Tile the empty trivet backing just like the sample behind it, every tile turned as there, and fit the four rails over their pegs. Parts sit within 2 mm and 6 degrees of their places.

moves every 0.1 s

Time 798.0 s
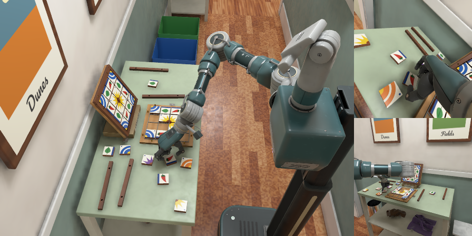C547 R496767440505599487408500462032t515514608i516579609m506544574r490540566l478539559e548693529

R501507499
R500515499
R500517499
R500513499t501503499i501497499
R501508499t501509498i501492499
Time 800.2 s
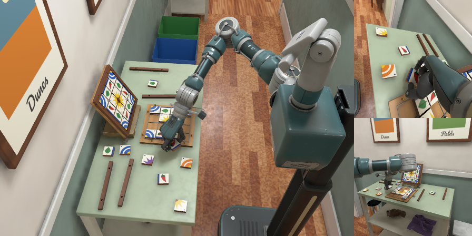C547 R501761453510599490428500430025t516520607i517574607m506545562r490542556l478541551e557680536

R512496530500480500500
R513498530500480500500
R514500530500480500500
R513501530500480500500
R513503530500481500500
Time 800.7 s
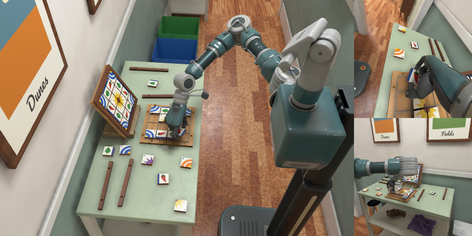C547 R507760468512599493453500412025t516520607i517574607m506545562r490542556l478542551e569682542

R512505528500481500500
R511507525500481500500
R508508518501482499500
R505507512501484500500
R503506505500488500500
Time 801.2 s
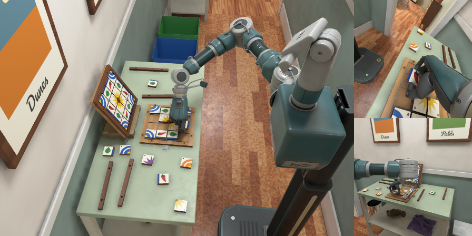C547 R512764481514599498486500401025t516520607i517574607m506545562r490542556l478542551e571685542

R502503502500493500500
R501501500
hold
hold
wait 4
R501504499498500503500
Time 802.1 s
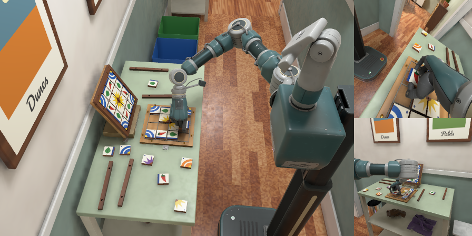C547 R512765482514599499492500400025t516520607i517574607m506545562r490542556l478542551e570686542

R502508499495501506500
R502511499495501506500
R501511498497501504500
R500508498499500502500
hold
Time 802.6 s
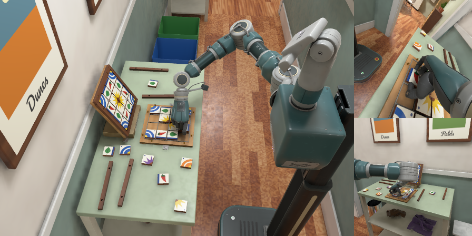C547 R512770482506600493491493401025t517520607i517574607m506545562r490542556l478542551e572688543

R503500499500500498500e498496500
R505500500500500496500
R503500502501499494500
R501500503502499494500t501508498i501493499
R500501501503500496500t500503499i500497499
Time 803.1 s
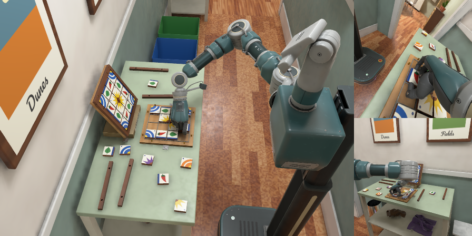C547 R512770482512599493492494400025t516520607i517574607m506545562r490542556l478542551e570687542

R500501498504500498500t500499500i500500499
Rt499498500i500501499
R500499498502500500500t499498501i500501500
R501498499t499497501i500502500
R501496499t500496503i500502501
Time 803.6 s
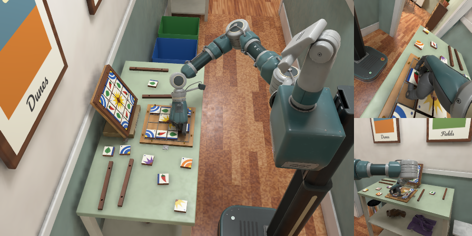C547 R512770482515599498492499400028t515518607i516577607m506545562r490542556l478542551e568687541

Rt500497502
Rt500499500m500499504r500500503l500499503
Rt500500499m500498507r500499504
Rt500500499m500499508r500497504l501498506
R501498499t500499500i499501501m500500506r500499505
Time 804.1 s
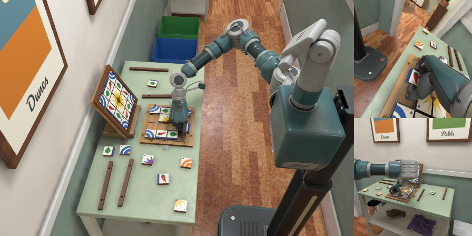C547 R512769483515599498492499400030t516516608i516578608m506543569r490541560l478540554e568687541

R501493499m500500505r500499504l500500503
R501487497r500501503l500500502
R500482488m500500502r500500502l500500502
R500479475r500500502
R499483459
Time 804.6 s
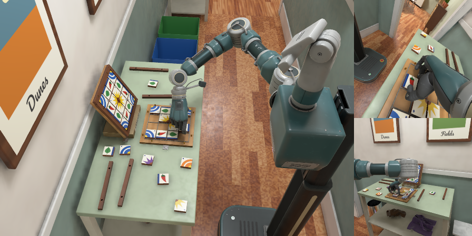C547 R512763478515599498492499400032t516515608i516579609m506543574r490540565l478539559e568685541

R499489448500501500500e474494490
R499494443e468495485
R499496442500501501500e466496482
R499498442500501501500e464497479
R499499442e461495473
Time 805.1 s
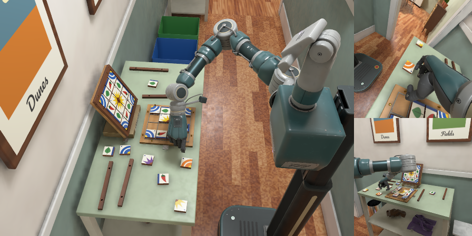C547 R511760453515599498491500400032t516515608i516579609m506543574r490540566l478540559e552682533

R499500441500501500500
R499501442
R498501442500501501500e463497463
R499503442e464494459
R499504442e466495455
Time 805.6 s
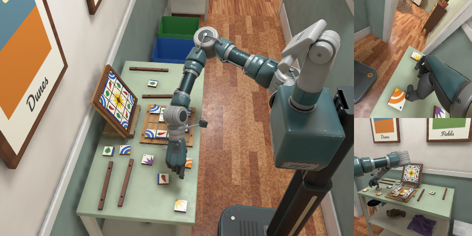C547 R510760420514599499489500401032t516515608i516579609m506543574r490540566l478540559e531679513

R499506443500501500500e469497452
R499508446e473499451
R499508451499501501500
R499509462499501501500
R500509474
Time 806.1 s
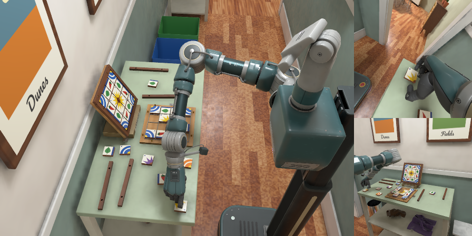C547 R509764394514599498488500401032t516515608i516579609m506543574r490540566l478540559e518679490

R500507486500501501500
R501505493
hold
hold
hold
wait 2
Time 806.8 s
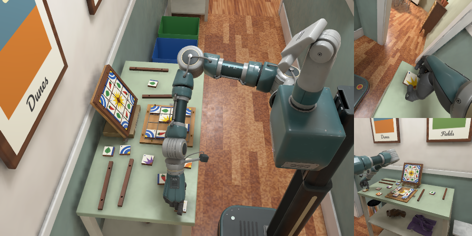C547 R509767390514599498487500401032t516515608i516579609m506543574r490540566l478540559e517680485

R500507499
R500514500
R501517500e498511497
R501513499t501503498i501497498e498506496
R501508498500501500500t501508498i501492498e498505499
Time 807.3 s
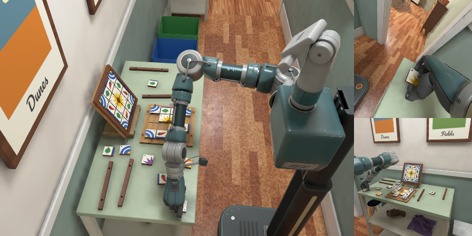C547 R508773390514599498487500401029t516516607i516578608m506543574r490540566l478540559e517683484

R501504499t501509499i501494499e500505500
Rt500503499i500497499e500502500
Rt500506498i501494498m500500497r500500497l501500498
Rt500509498i501490497
Rm500500497r500500497l501500497
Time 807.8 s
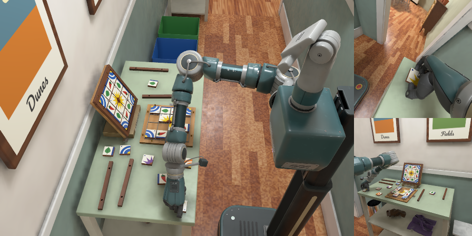C547 R508773390514599498487500401024t516520606i516574607m506543571r490540563l479540557e517683484

Rt501510498i502490497m500500497r500500497
Rm500500497l500500498
R501499499m500500497r500500497l500500498
R501495499i501490497m500500497r500500497l500500498
R501490500500501500500
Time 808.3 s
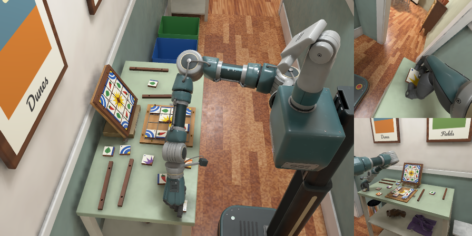C547 R508773390514599498487500401024t517520606i517574607m506544567r491540559l479540554e517683484

R500483504500507500500m500500497r500501498l500501498
R498478511500514500500e504467506
R496478524500518500500e510475523
R493483537500519500500m500501498r499501499l500501498e517491542
R491488545500520500500e521500547
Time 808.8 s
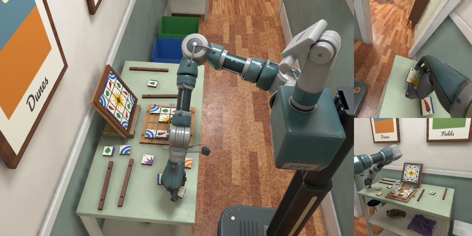C547 R505763402513599494461500408024t517520607i516574607m506544563r490541557l478541552e521672494

R490491546500520500500
R491493545501519500500r500501499
R491495545501519500500
R491496545500519500500
R491498545500519500500
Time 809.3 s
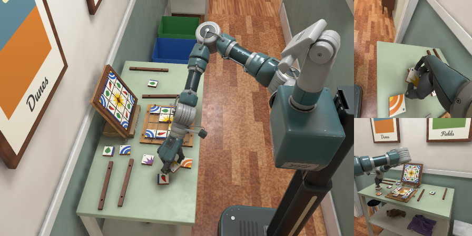C547 R500760424510599490434500425025t517520607i516574607m506545563r490542556l478541551e535675517

R490499546501519500500e531505532
R490500545501519500500e529503526
R490500545500519500500
R491501545500519500500
R491501546501519500500
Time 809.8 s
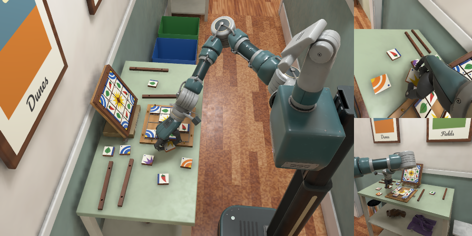C547 R494760451507599487411500455025t517520607i516574607m506545563r490542556l478541551e551678532

R490501546501519500500
R490502546500519500500e527502515
R491504545500519500500
R491505543501519500500
R492506539501519500500
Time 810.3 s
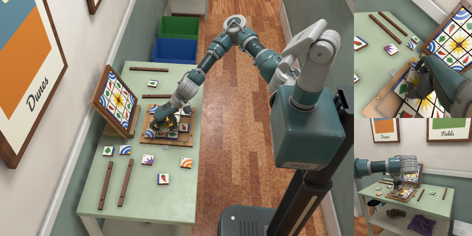C547 R489762473503599486401500484025t517520607i516574607m506545563r490542556l478541551e564681540

R493506530501518500500
R496507521500516500500
R498505510500511501500
R500503504501506501500
hold
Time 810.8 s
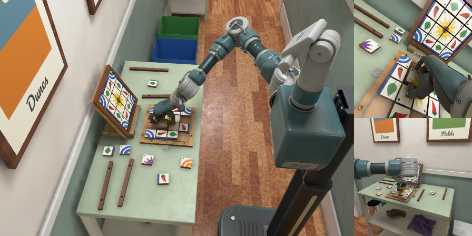C547 R487765483499599486400500507025t517520607i516574607m506545563r490542556l478541551e567684541

hold
R501500498500500500500
hold
hold
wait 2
R501503499503500494500
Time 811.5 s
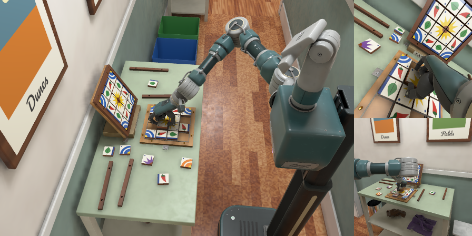C547 R487765483499599486400500508025t517520607i516574607m506545563r490542556l478541551e567684541

R501508500506500489500
R501510500506500487500e479492490
R502510500503500489500e482492491
R501505500501500493500e489495494
R501502499500500496500
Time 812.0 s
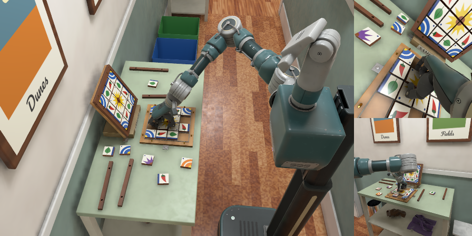C547 R488769484516598493402517509025t517520607i516574607m506545563r490542556l478541551e558680537

R501501497498500498500
R500501496496501499500
R498501498494501500500
R497501500494501500500t500508498i501493498
Rt500503500i500498500
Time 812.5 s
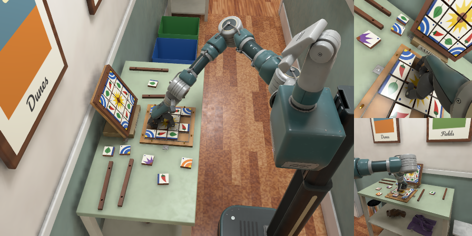C547 R487770483518597485402519508025t517520607i517574607m506545563r490542556l478541551e559681537

R501500500t500499500i500501500
Ri500502500
R502500499t499498500i499502500
R502498499t500498501i500503500
R503497499t499497502i499503501
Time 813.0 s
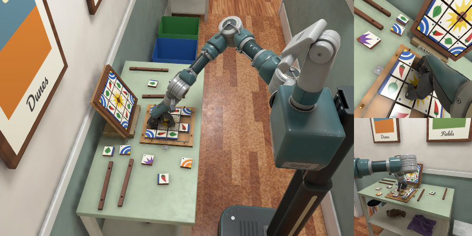C547 R487769483518597484402520508028t516517607i516576607m506545563r490542556l478541551e560681537

R502497499t500497502
hold
hold
Rt500500499i500500501m500499503r500499502l500499501
R501498498
R501493499m500499504l500500503
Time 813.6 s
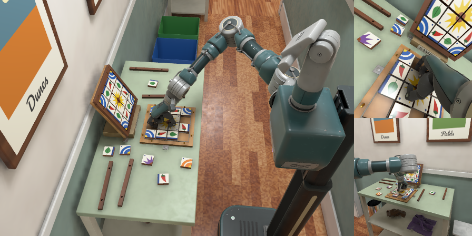C547 R487769483518597484402520508031t516515608i516578608m506544565r490541558l478541552e560681538

R501487497i500501500m500500506r500500502l501499503
R503482486504499501500m500500506r500499506l501498504
R505482473507498502500m500500506l501499505
R504485459509497503500
R503490451510497503500r500500502l500500503e463492477
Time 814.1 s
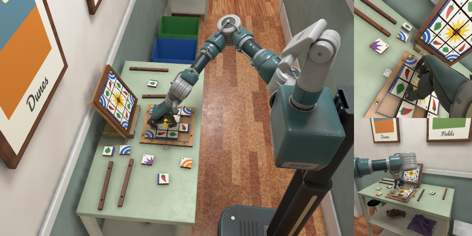C547 R488761474516598492402516508031t516515608i516579608m506543573r490540564l479539558e555678535

R500494447510497503500m500500501r500500502e455492468
R494496448509497503500e454494462
R484498453509497503500e455497457
R474500459509497503500
R463502472509497503500
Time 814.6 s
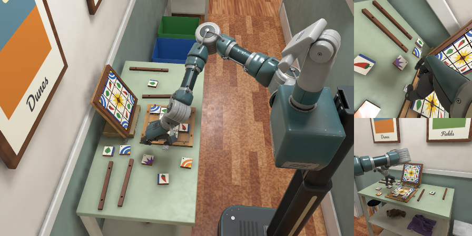C547 R482759450510599510401510504031t516515608i516579608m506543574r490540566l479539559e532676514

R456504486509497503500
R453505500509497503500e482503472
R453506508509497504500e486502476
R456507514509496504500
R461507516509496504500
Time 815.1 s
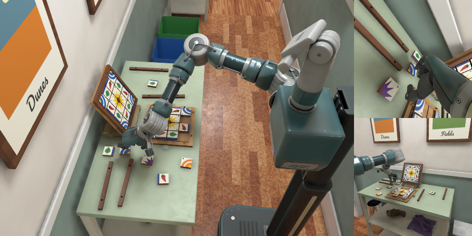C547 R460762449505597525400505501031t516515608i516579608m506543574r490540566l479539559e523677500

R471508514509497504500
R481509510508498504500
R491507505505498503500
R496504502503499502500
hold
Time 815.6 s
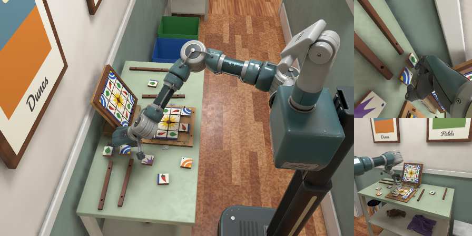C547 R448766455499593537400500496031t516515608i516579608m506543574r490540566l479539559e521681495

hold
hold
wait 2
R501506499
R501513498
R501516498e497508494
